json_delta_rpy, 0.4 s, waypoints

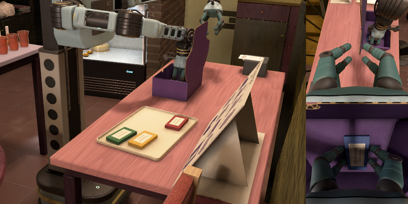R 484 38 797, -1 0 -100, 0 100 0, 58, tips 19 -37 131, 19 37 131, -19 37 131, -19 -37 131. L 564 187 1018, 14 -64 -76, -99 -11 -9, 25, tips 19 21 131, 19 -21 131, -19 -21 131, -19 21 131. Base. Camera 923 -1469 1366, -33 86 -39, 93 37 3

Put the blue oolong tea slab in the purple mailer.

{"right": {"position": {"x": 0.6, "y": 0.1, "z": 35.3}, "rotation": {"roll": -0.1, "pitch": 0.1, "yaw": 0.0}, "grip": 0.54, "thumb": {"thumb_x": 0.0, "thumb_y": -0.2, "thumb_z": 0.0}, "index": {"index_x": 0.0, "index_y": 2.1, "index_z": 0.1}, "middle": {"middle_x": 0.0, "middle_y": 2.1, "middle_z": 0.1}, "ring": {"ring_x": 0.0, "ring_y": -0.5, "ring_z": 0.0}}, "left": {"position": {"x": 0.2, "y": -0.1, "z": 0.0}, "rotation": {"roll": 0.1, "pitch": 0.0, "yaw": 0.0}, "thumb": {"thumb_x": 0.0, "thumb_y": 0.7, "thumb_z": 0.0}, "index": {"index_x": 0.0, "index_y": -0.6, "index_z": -0.1}, "middle": {"middle_x": 0.0, "middle_y": 0.3, "middle_z": 0.1}, "ring": {"ring_x": 0.0, "ring_y": 0.3, "ring_z": 0.2}}}
